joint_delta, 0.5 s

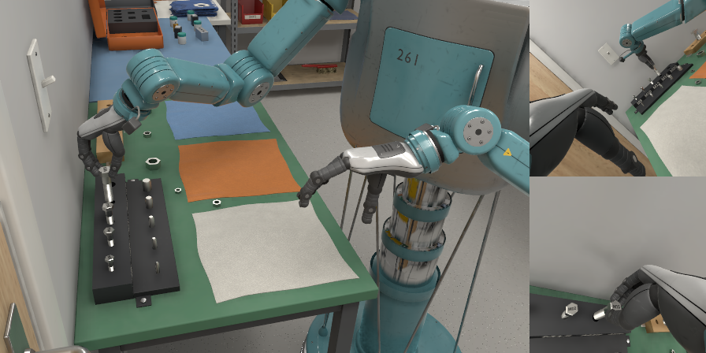R joints 36 23 -12 86 -9 -99 64, 546 -410 931, 1 -2 -100, 43 -90 2, 16, tips 15 32 124, 21 62 125, 4 63 125. L joints 23 27 -47 131 12 -61 24, 407 10 982, 32 -27 -91, -69 59 -42, 96, tips 15 12 123, 21 -106 124, 4 -106 125. Torso joints 364. Base. Camera 971 323 1430, -66 -54 -53, -65 76 4

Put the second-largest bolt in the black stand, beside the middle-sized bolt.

R495499500497498507504485t501524491i500486495m501489495
